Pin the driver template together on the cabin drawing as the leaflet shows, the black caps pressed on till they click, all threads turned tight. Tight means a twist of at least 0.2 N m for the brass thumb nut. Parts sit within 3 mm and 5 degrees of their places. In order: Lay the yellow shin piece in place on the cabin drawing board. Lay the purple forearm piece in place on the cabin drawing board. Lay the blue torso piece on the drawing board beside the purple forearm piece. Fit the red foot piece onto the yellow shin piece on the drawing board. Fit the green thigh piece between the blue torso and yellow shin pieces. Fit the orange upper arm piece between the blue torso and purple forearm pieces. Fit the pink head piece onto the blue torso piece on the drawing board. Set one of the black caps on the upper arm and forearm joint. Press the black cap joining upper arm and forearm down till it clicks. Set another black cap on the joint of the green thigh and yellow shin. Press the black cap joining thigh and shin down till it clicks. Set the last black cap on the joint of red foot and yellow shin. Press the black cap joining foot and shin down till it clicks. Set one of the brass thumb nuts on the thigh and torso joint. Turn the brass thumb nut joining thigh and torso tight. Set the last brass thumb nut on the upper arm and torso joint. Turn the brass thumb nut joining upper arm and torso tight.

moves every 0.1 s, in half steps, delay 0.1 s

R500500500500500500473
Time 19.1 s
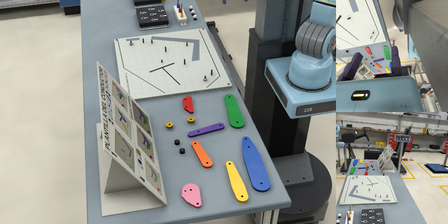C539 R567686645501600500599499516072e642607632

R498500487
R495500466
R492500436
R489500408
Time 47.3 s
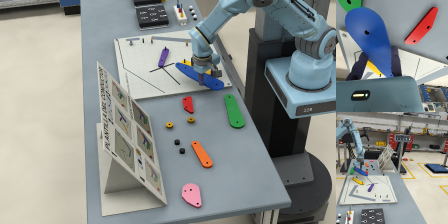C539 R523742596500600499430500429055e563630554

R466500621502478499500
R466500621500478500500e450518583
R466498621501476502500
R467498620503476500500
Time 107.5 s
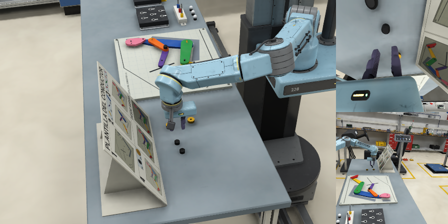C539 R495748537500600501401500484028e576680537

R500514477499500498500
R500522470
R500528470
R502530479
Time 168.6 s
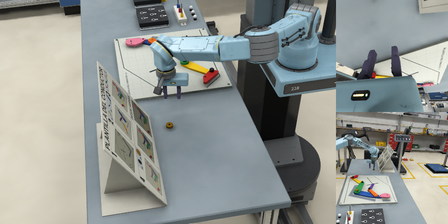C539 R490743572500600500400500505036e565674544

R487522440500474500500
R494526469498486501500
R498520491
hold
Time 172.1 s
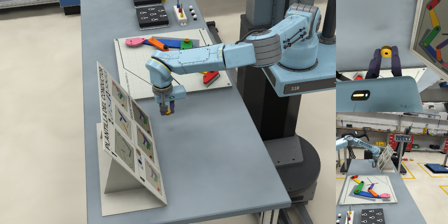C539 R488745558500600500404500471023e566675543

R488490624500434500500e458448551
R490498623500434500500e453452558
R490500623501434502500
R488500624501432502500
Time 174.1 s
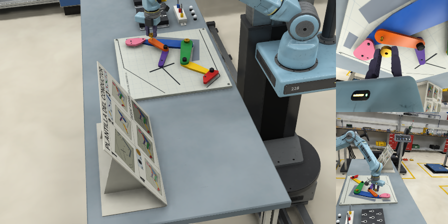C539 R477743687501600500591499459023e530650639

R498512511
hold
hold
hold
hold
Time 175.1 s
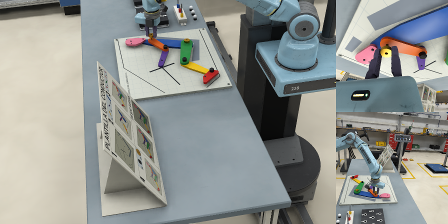C539 R477746690501600500593499464023e529653642

R500508500
R500508500
R500510500
R500508500
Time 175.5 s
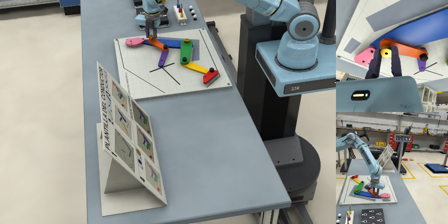C539 R477748690501600500593499464023e529654642

hold
hold
R499502496500532500500
R497502492500566500500
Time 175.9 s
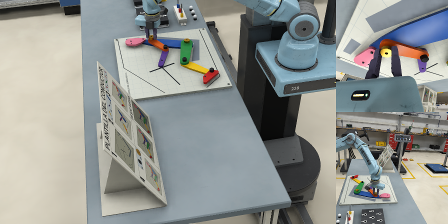C539 R477749690501600500592500461023e528654642

R496502491500592500500
R493502490500610500500
R491504492500616500500e479540458
R490504493500616500500e479544458
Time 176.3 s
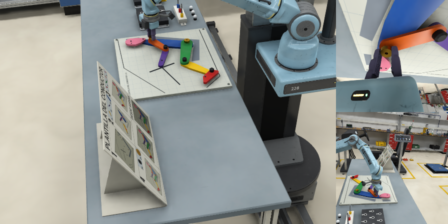C539 R476749688501600501543500410023e526658636

R489504496500614500500e480544467
R489504498500614500500e484544475
R490504500500614500500e484546479
R490504503500614500500e485546484
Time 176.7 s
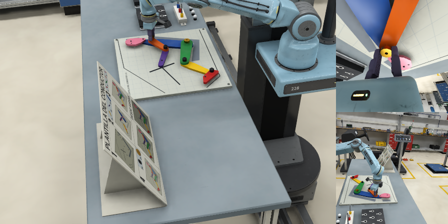C539 R473749688501600501460501408023e522667629

R491504504500614500500e488546487
R495504506500614500500e488544491
R496504508500614500500e490546493
R499504508500614500500e491544494
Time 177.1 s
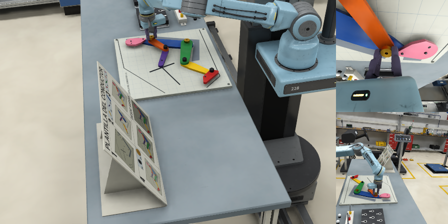C539 R472749690502600501405502469023e519676626

R502504509500614500500
R503504508500614500500
R506506508500614500500e495542494
R508506507500614500500e495544494
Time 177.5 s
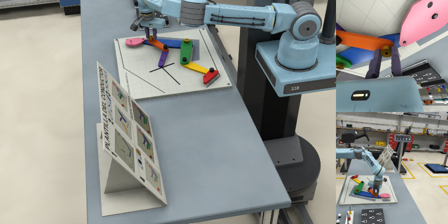C539 R472749693502600500414501552023e518684626

R511506504502614499500e497540490
R511506502502614499500e497540490
R513506500502614499500e499540488
R513506498500614500500e499542488
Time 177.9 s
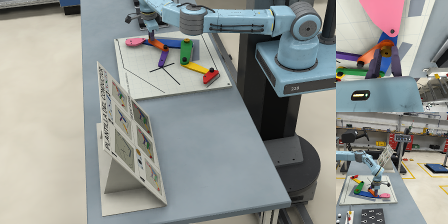C539 R474748694502600500482500598023e517693625

R515506496502616499500e499544486
R512506493502614499500
R511506492502610499500e502546489
R510506490502598499500
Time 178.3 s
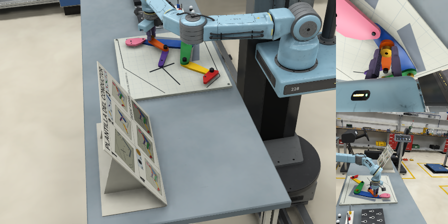C539 R476748694501600500562500578023e517700623

R508506491502582499500
R505506494502548499500
hold
hold
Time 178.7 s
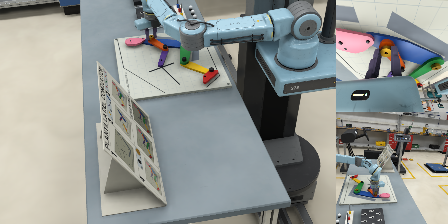C539 R477748692500600500591499541023e517707621

R503506498499500498500
R500500500500500500500
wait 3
R500500500500500500519
hold
hold
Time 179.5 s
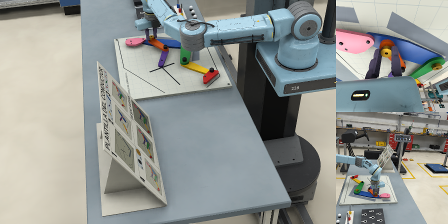C539 R477748692500600501592499540024e517707621

hold
R500500500500498500500
R502500503499474498500
R504498509499442498500
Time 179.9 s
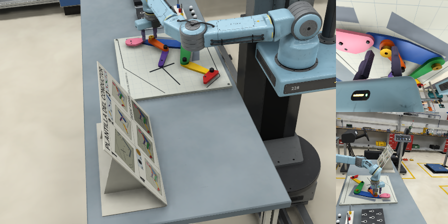C539 R477748692501600501591499540042e517707621

R501496514500414500500
R494498515500396500500e498464514
R486500511500388500500e499468518
R482500506499386498500e500468517
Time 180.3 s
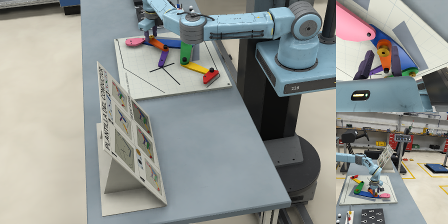C539 R477748695501600501552499585042e517699623

R481498502499384498500e500466517
R480500497498380501500
R481500492498380501500
R483500488500382500500
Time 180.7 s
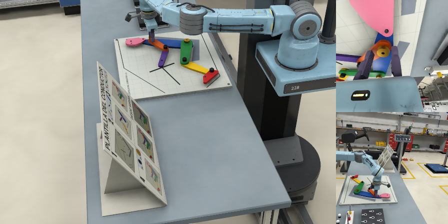C539 R473748696501600500468500595042e517692627

R486500485500384500500e502470503
R490500483499386498500e504472499
R494500482499390498500e504470499
R497500482500388500500e506464495
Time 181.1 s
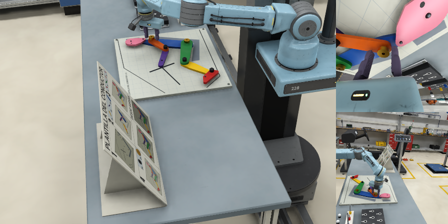C539 R470748692502600500407501536042e518684627

R502500483500386500500e508462494
R506500481500386500500
R510500483500390500500
R514500485500390500500
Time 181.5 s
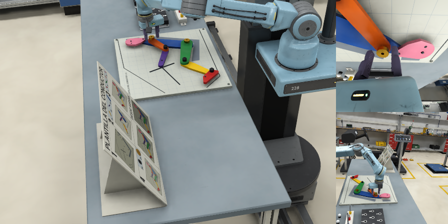C539 R470749689501600501412501452042e519676627

R516498491500390500500e512456506
R518498494500388500500e513458510
R519500496500386500500
R520498500500386500500
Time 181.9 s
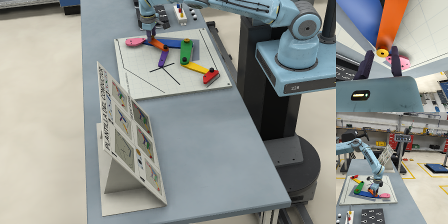C539 R473749686501600501476501403042e522666628

R518498507500388500500
R516500511500386500500
R512500513500388500500e517472540
R506502515502400499500
